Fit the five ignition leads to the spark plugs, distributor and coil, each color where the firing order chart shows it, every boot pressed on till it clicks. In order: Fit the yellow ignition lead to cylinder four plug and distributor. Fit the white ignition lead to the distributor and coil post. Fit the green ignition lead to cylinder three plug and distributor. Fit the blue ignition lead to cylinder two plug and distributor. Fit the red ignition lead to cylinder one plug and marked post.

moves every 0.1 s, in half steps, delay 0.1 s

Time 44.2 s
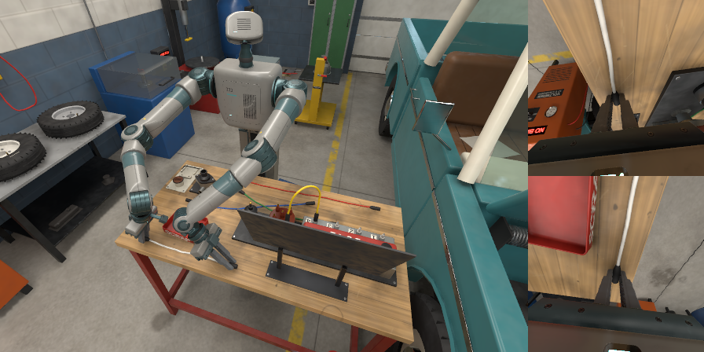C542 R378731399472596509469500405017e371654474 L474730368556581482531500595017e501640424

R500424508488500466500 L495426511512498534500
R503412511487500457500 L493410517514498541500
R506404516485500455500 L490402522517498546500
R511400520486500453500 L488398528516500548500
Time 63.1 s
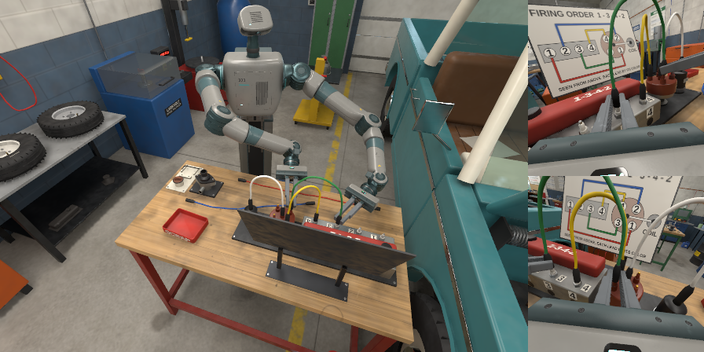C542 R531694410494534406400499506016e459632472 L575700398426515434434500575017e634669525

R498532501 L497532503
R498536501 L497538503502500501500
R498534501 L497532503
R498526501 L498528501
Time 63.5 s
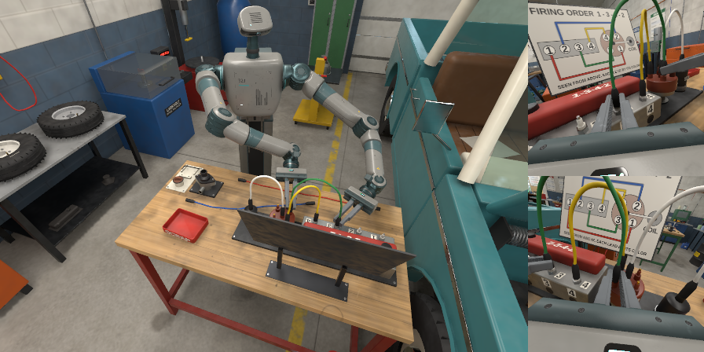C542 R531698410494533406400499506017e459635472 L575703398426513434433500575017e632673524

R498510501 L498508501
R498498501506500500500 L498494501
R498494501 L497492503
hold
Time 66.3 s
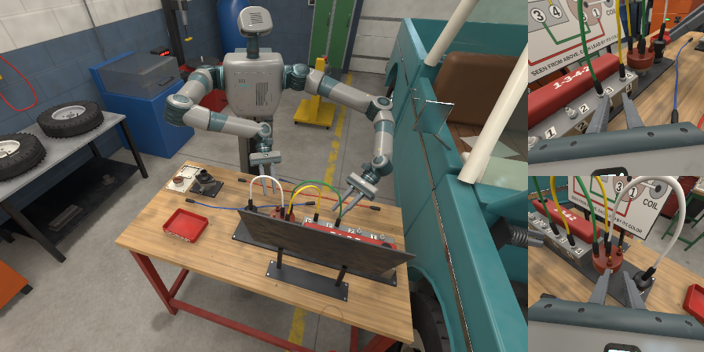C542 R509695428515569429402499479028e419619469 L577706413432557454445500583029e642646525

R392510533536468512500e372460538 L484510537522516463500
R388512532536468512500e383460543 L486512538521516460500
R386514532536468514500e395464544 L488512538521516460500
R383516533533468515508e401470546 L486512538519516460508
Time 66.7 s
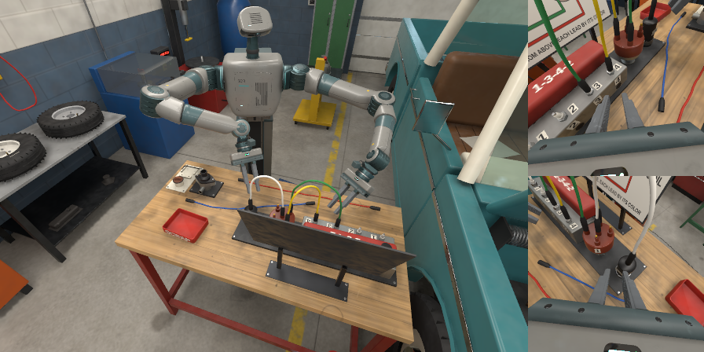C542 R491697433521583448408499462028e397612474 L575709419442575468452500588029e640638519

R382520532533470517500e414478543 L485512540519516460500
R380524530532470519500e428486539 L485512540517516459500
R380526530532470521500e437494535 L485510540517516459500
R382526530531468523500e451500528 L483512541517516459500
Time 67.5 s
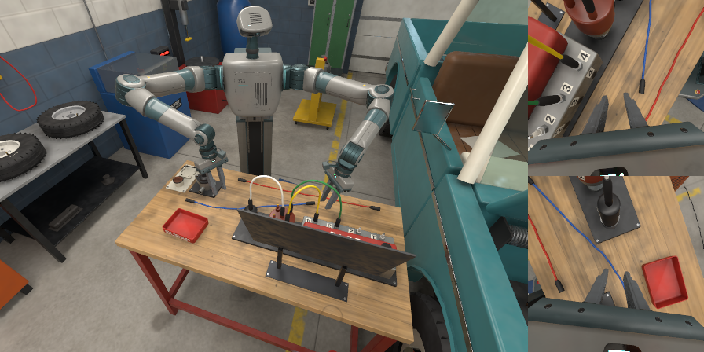C542 R453705442512598486427500432036e373608487 L570713431479598493469500595037e629625505

R395528530525468530500 L480514542512516456500
R399530529523468531500 L478514542510516455500
R406530527523468531500 L478514542510516455500e421478439
R414530527520468532500 L479514540508516455500e417480440
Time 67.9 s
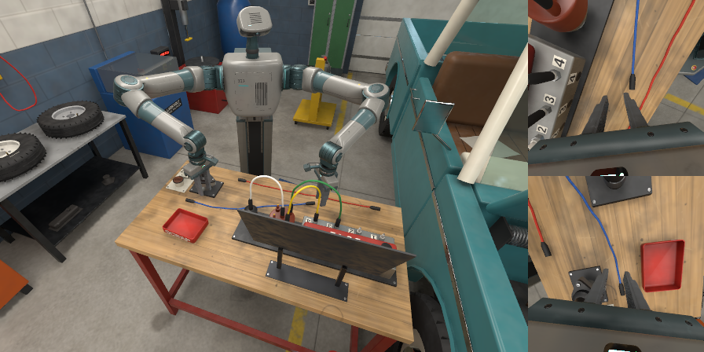C542 R436709446498600501441500419036e371609488 L567716438504600500478500598037e619621496

R421528524518470532500 L479514540508516455500e407488438
R429528524516470533500 L479516538508514455500e406494442
R436530522516470533500e529526477 L480516536506512454500e398500441
R445536518513472530500e527538476 L482518530505510460500
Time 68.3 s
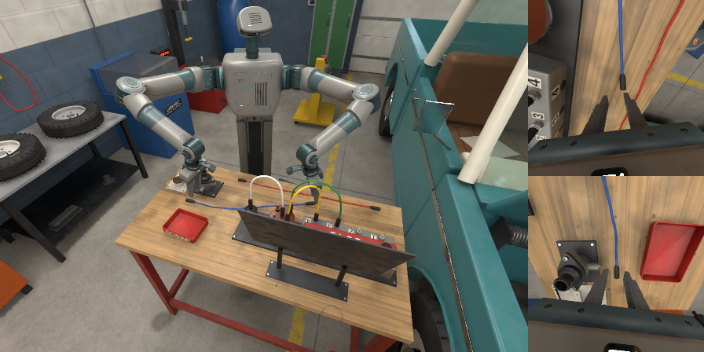C542 R422715450479597510456500410036e373610486 L563719444529596504487500599037e606618487

R458544516510478525500e520552479 L485518525503506468500
R472540513506484518500e512548485 L489516518502502478500
R485526508e509532490
hold
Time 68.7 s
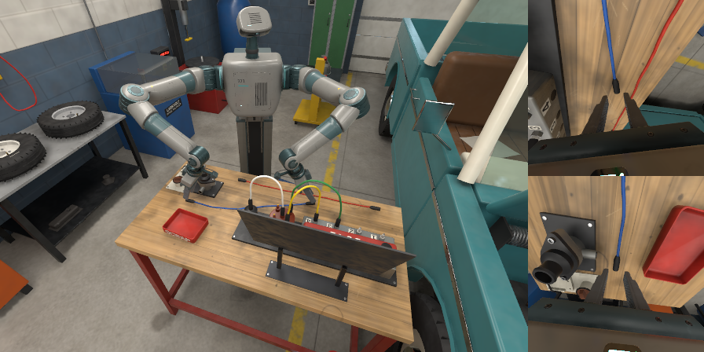C542 R414722453463592513469500405036e376617483 L560722448548588504491500600037e593618480

hold
R501498502
hold
hold
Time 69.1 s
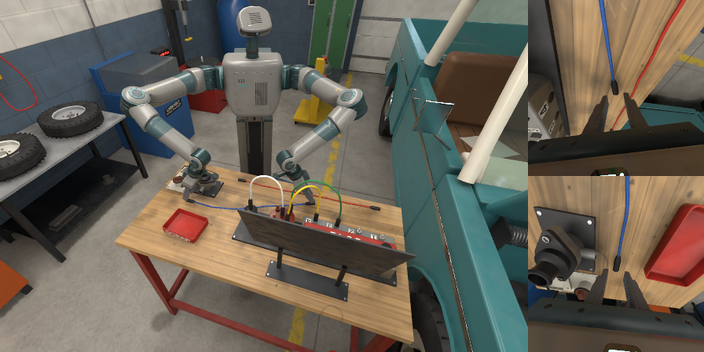C542 R414723453461591512470500404036e376618483 L560723448550587504491500600037e591619479

hold
R501498502 L501500502
L503500503
R503498503
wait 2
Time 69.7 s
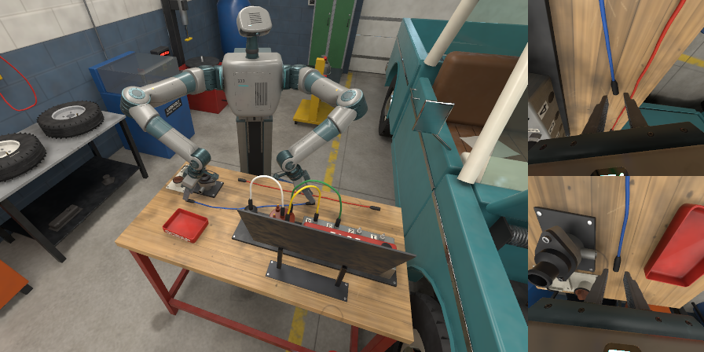C542 R414723453461591512470500405036e377618483 L560723448550587504491500600037e591619479

hold
R499516502 L501516502
R501534502 L501534502
R501548502 L501548502
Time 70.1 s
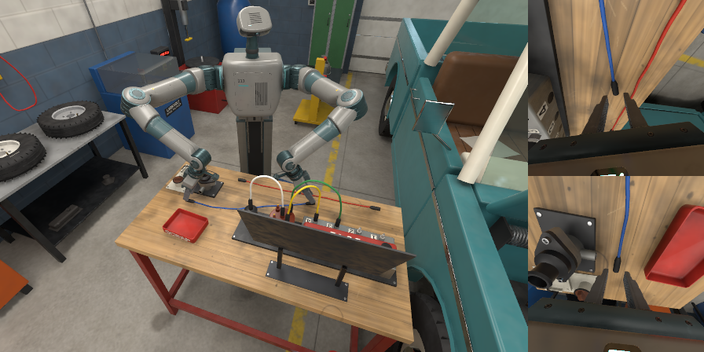C542 R414724453461591512470500404036e377619483 L561723448550587504491500600037e591619479

R501548502 L501548502
R499532502 L501534502
L501516502500502500500
R501504502
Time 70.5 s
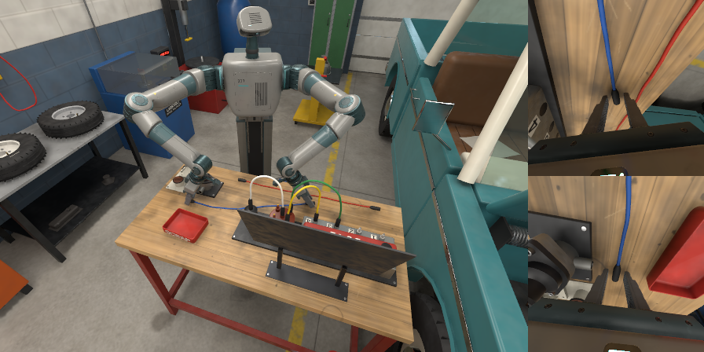C542 R414731453461591512470500405036e378624481 L561731448550587505491500600037e590625478

hold
hold
R501498502500502500464 L499498502500500500463
hold
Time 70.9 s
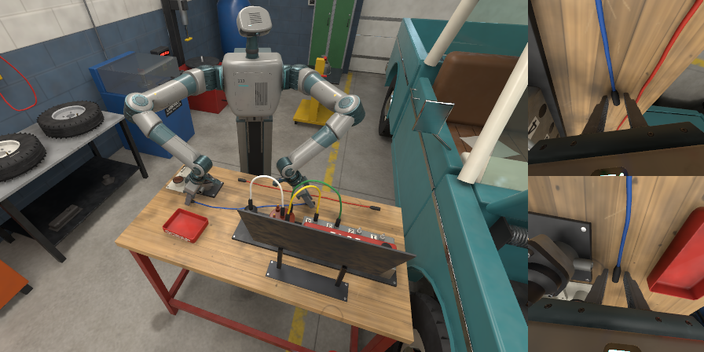C542 R414732453461591512470500405036e378624481 L561731448550587504492500600037e590625478

L499498502
hold
R499494502 L501494502
R502472501498498499500 L501476502499500502500
R504444499499498498500 L503450503499500504500
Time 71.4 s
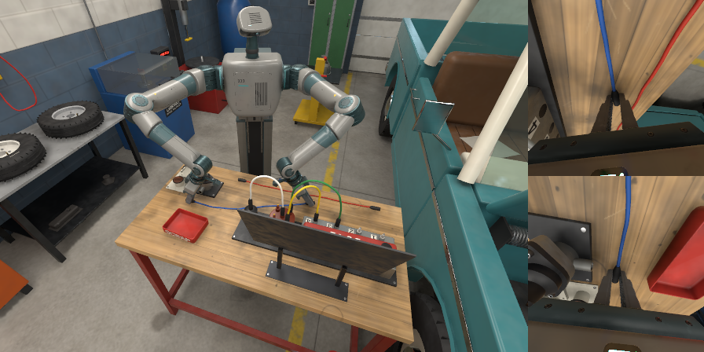C542 R414732453461591513470500405017e378624481 L561731448550587504492500600017e590625478

R516410494495498488500 L507420506498500514500
R528390487494496478500 L512402509498500524500
R544382476490494468500e457442536 L518394511496500536500
R558384468490492460500e459448537 L522398512497500543500
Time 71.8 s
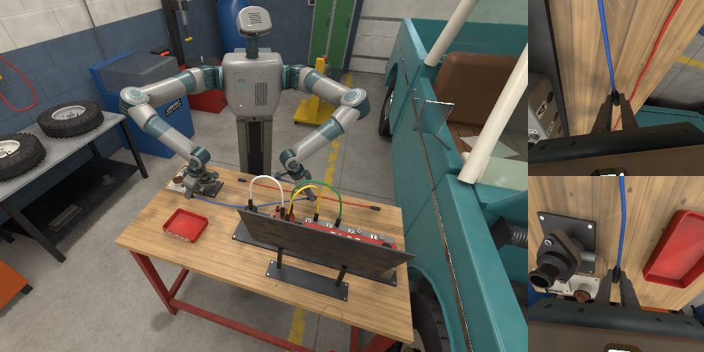C542 R416721452466594510471500404017e374617484 L562721449545589503492500600017e597618482

R572390457489490456500 L526404505498498547500
R580396449490490454500 L526412497497498549500
R586404440488490453500 L526416488497494549500e601488587
R590408435488490453500 L528422481495492548500e589496584
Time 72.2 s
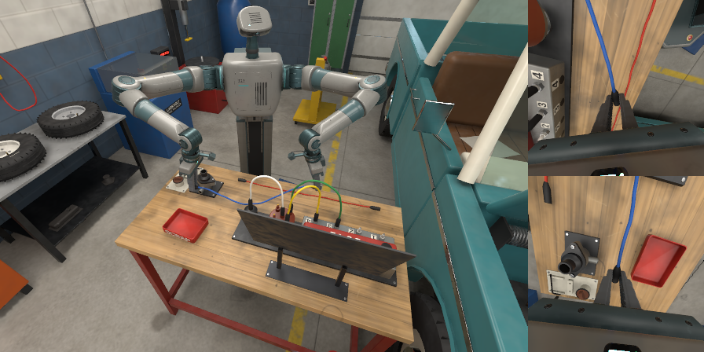C542 R427702446488599503476500403017e368610490 L565705450521598502491500600017e617611496

R595414432490490454500 L528426472493486548500e573502574
R597420431490490454500 L528432464494484546500
R600426429490490454500 L528436456492480545500
R600432428490490454500 L530442448491480543500
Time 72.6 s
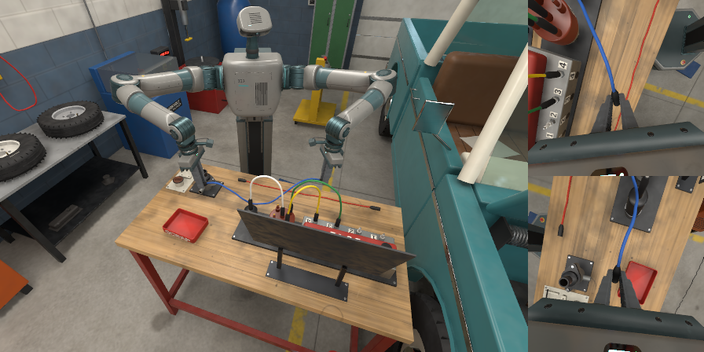C542 R440690436511599498481500402017e367609490 L569694446497600500486500599017e630610509

R601438426492492452500 L530448442488480544500
R600444428492492452500 L530454434488480544500
R600452429492492452500 L532460428486480544500
R599458431492490452500e544546466 L531466423486480544500
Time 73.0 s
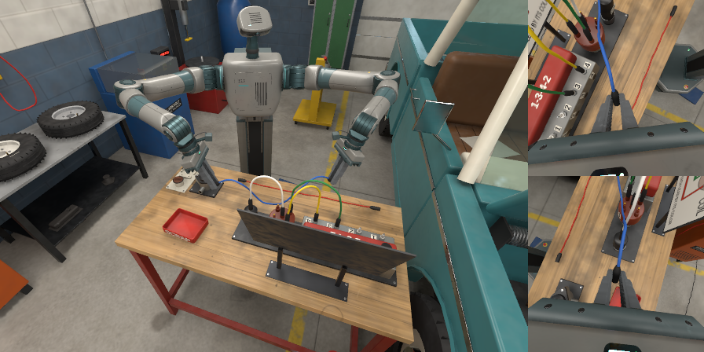C542 R456679424536593495486500401017e372613486 L574685437473596493475500597017e637614516

R601466434495490451500e551558464 L532474420485480541500
R597472439495490451500 L532480418483478541500
R597482445495492451500 L535488416481478540500
R593492453495492451500 L534494418478478542500
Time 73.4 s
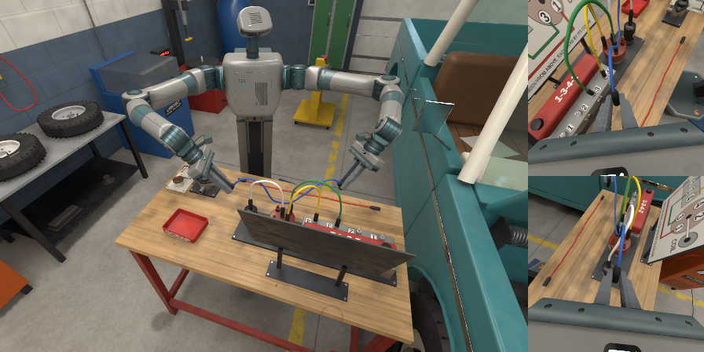C542 R473672413560580496492501400017e380621481 L580680425451586482465499594017e639620518

R589502460497492449500 L534502420478480542500
R587510468497490449500 L533508422479478540500
R587520476498490452500 L535518423478478537500
R589532485499490458500 L537528423478476536500e484566481
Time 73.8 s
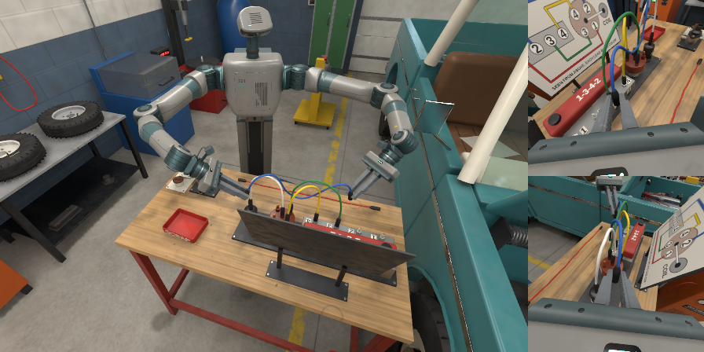C542 R491671404581558499499500400017e389636476 L586680409435567465453499588017e639629518

R595550494500488471500 L541544424481472526500
R596566505500488484500 L543556431487468517500
R584570512 L533558447492472506500
R564562515 L521554466497480503500
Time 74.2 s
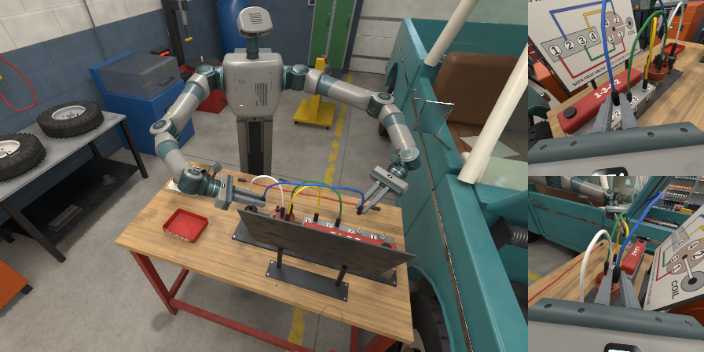C542 R506679401591542505506500400017e403650473 L593687396431551449441499581017e637639516

R536540512500498500500 L509534484498488499500
hold
hold
L497500503
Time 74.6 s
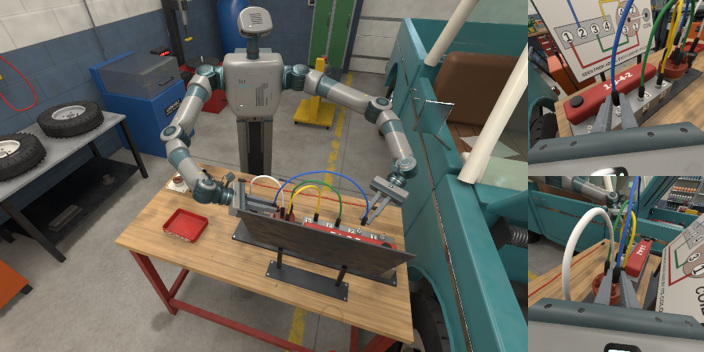C542 R515687403591541507508500400017e410655473 L597694391435550442434500575017e636644515

hold
hold
hold
R497498503
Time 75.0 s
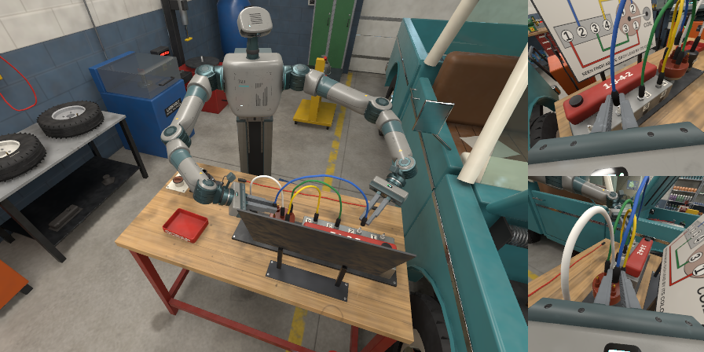C542 R515687403591541508508500400017e411655472 L597694392435550442433500575017e636644515

R495496505 L495494503
hold
L495494503
hold
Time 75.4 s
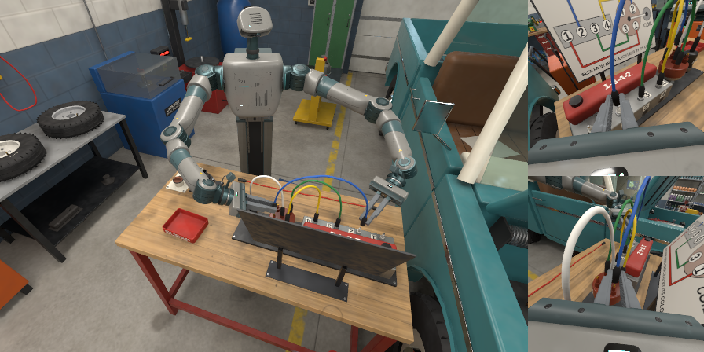C542 R514687403591541507508500400017e410655473 L596694392435550442433500575017e636644515

hold
hold
R499508502499500498500 L495508503498500501500
R501520502497500495500 L493518502497500503500
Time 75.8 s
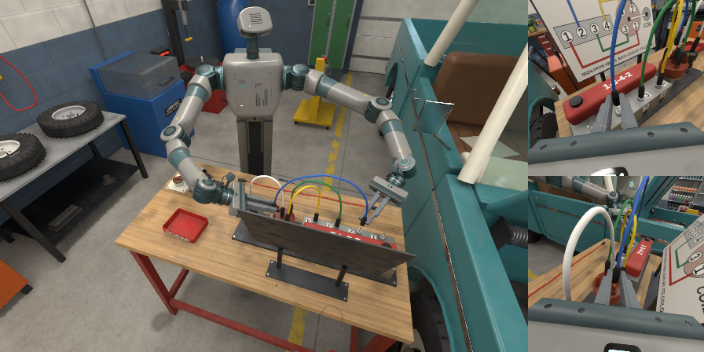C542 R514687403591541508508500400017e410655473 L596694392435550442433500575017e636644515

R501528502 L494526500
R501528502499500496500 L496526501
R499526502 L496524501
R497524503 L497524503
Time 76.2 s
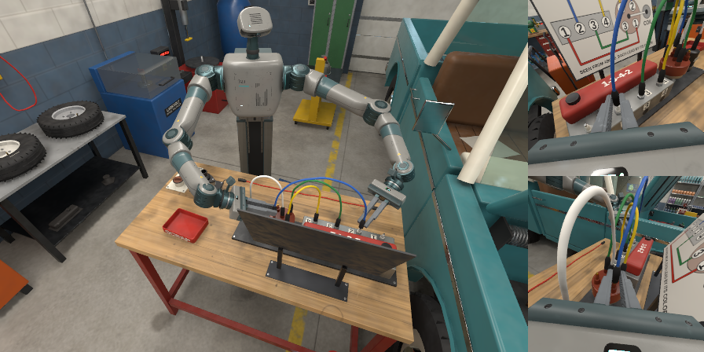C542 R515692403592539507508499400017e411658473 L596699391435548442434500575017e635647515

R497526503 L497526503
R497530503 L499530504
R497534503 L497532503
R497540503 L497538503
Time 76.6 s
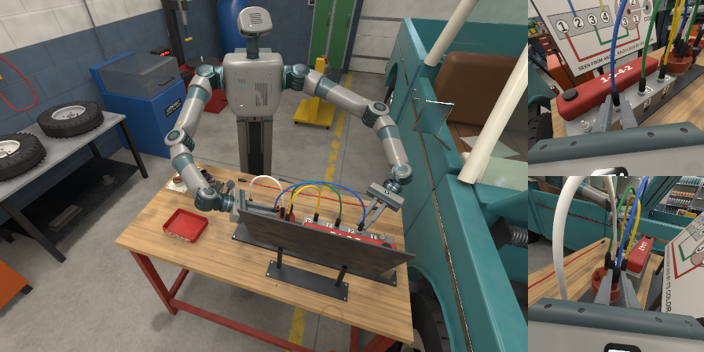C542 R515696403592538507508499400017e413661474 L596702391435548441433500574017e634649514

R497534503 L497532503
R499528504 L497528503
R499510504 L497508503
R499498504e499484498 L497496503
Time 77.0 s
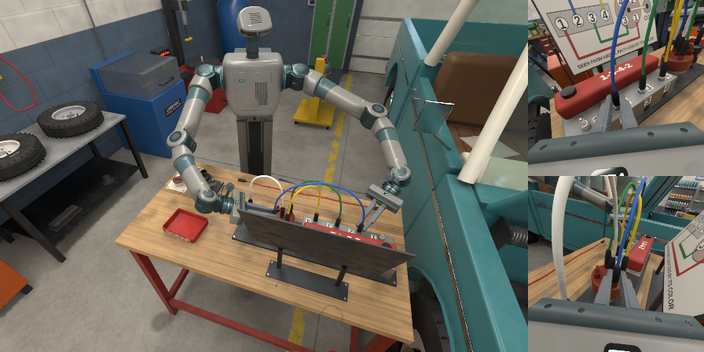C542 R515697403593537507508498400017e415663474 L596704391434546440433501574017e633652514

R497494503 L497492503
hold
R497496503 L497494503
R497498503 L497498503
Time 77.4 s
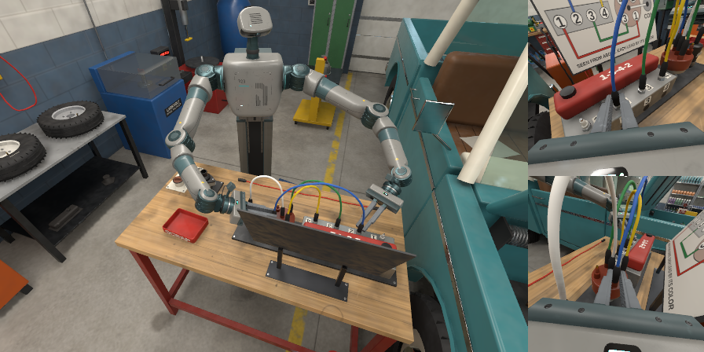C542 R515697403592539508508500400017e414661474 L596704391435548442433500575017e634650514

R497500503
hold
hold
R497500503500500500511 L497498503500500500512
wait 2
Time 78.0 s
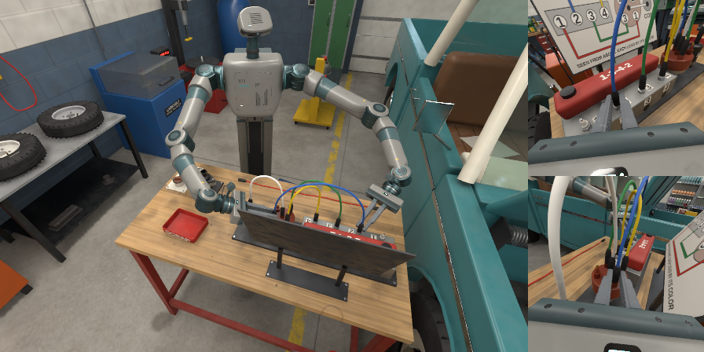C542 R515697403592539507508499400025e413661474 L596704391435548442433500575025e634650514

hold
R495494505 L501494504
R475490502 L516488519
R448482501 L532480534
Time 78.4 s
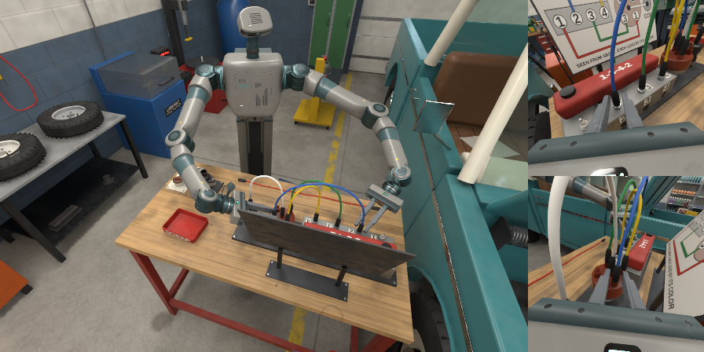C542 R515698403592539508508499400028e413661474 L596704391435548442433500575029e634650514

R414474498499502504500 L545476547503504497500
R390468500500502508500 L550478555506508491500
R385472502499504518500 L544490553512514485500
R393480506499504529500 L536504551517520476500
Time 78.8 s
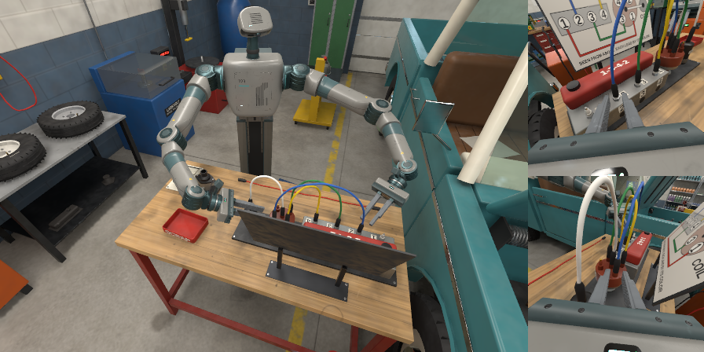C542 R501694402591541506507499400028e405658475 L603701399435551444435500576029e638648519

R411490514498506537500 L531514548520524470500
R428500522499508541500 L527522545523526467500
R442508532499508541500 L524524544524526465500
R449514542501508542500 L522526543522526464500
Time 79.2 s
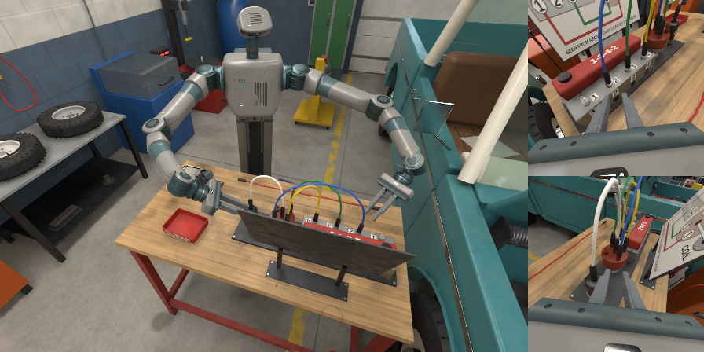C542 R487693404581559502503500400028e392649477 L609704406438567459446500584029e638642518

R457520551501508542500 L521526545520526464500
R463524560501510544500e469428508 L523526546518526463500e478470467
R468528572501510544500e476426506 L525526546517526461500
R474530582501510544500 L525524546517526461500
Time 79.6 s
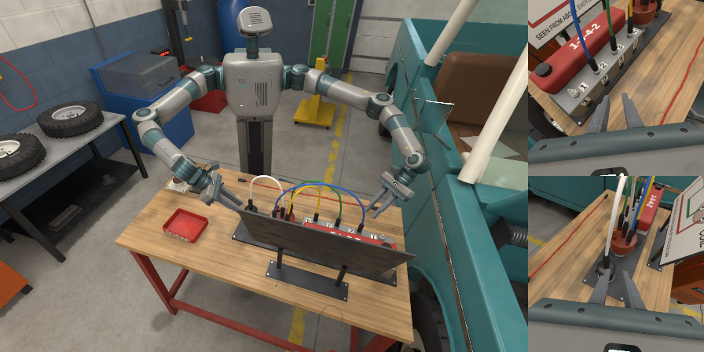C542 R481696412565576499498500400028e383639479 L612709413448582476459500591029e635638513

R478534591503508542500 L527522547515526460500
R482538599503508542508 L527520547513524460507
R484540605505508543500 L529518545511524459500
R486540612505510543500 L531516546511526459500
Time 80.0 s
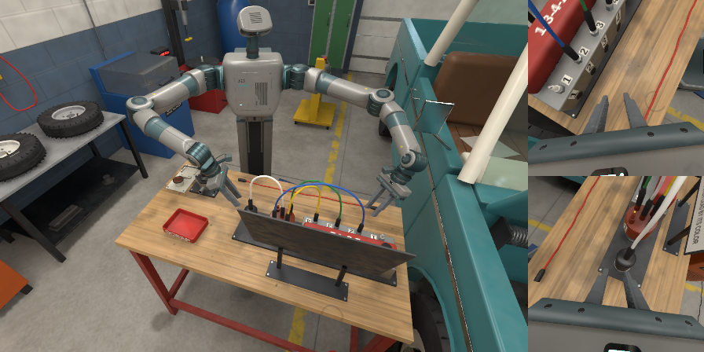C542 R478702424547588497493500400036e380627480 L616712419462592488471500596036e634632511

R487538617505510543500e539444486 L531512546509526459500
R491538620505510543500 L531512546507526458500
R490538622506510545500 L530510543505526460500
R492536622506510545500 L530510541505526460500
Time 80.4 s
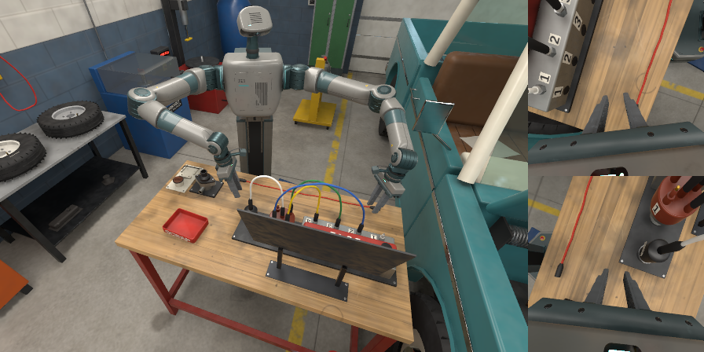C542 R476709445521598497487500401036e385617479 L622716427486599498487501599036e635628512

R493534620509510544500 L531508539503526459500
R494532616509510544500e603476470 L529508537501526459500
R495528611509510544500 L528508536499526458500
R496524607509508544500 L524508533499526458500
